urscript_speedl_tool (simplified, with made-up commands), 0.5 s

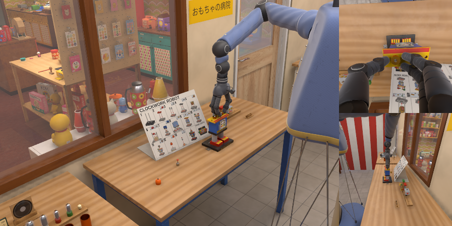R 255 802 1711, -1 100 0, -78 -1 -63, 30, tips 0 -27 176, 15 25 178, -15 25 178. Base. Camera 1000, -2 42 91, 100 5 0

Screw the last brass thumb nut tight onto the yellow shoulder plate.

speedl(in_tool([-0.003, 0.001, -0.001, 0.01, 0.01, -1.77]), a=5)
rq_move(205)
set_thumb([0.000, 0.000, 0.000])
set_index([0.000, 0.000, 0.000])
set_middle([0.000, 0.000, 0.000])
set_base([0.000, 0.000, 0.000])
